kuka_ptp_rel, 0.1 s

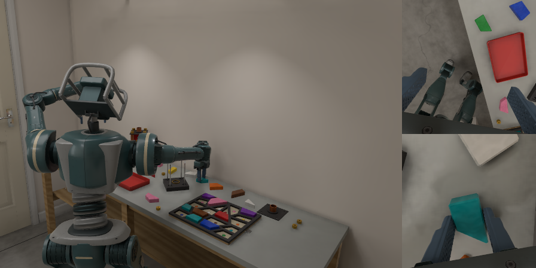R joints 74 49 -82 50 -96 80 -53, 554 -467 17, -1 -1 -100, 81 -59 0, 40. L joints 124 29 -97 78 -62 105 -108, 477 149 374, 0 0 -100, 35 -94 0, 110. Torso joints 372. Base. Camera -1160 -389 764, 96 -4 -26, -3 -100 4

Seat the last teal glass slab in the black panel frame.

R: PTP_REL {A1 0.00, A2 -0.01, A3 0.00, A4 -0.05, A5 0.01, A6 0.01, A7 -0.03}
R: GRIP(0.0)
